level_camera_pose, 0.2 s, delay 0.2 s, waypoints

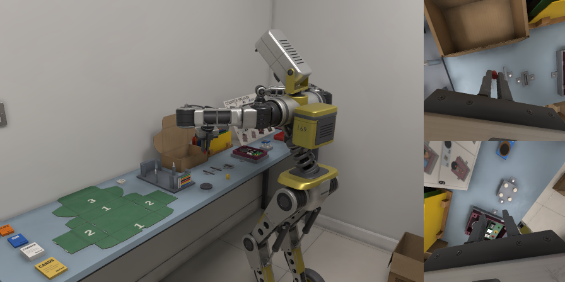R 280 574 1986, 0 100 0, 100 0 -1, 36. L -34 612 1685, -10 97 22, 90 0 43, 13. Base. Camera 727, 0 32 95, 100 0 0
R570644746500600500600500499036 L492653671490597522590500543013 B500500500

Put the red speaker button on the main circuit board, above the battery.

R570644746500600500600500498036 L526656688500598520600500502000
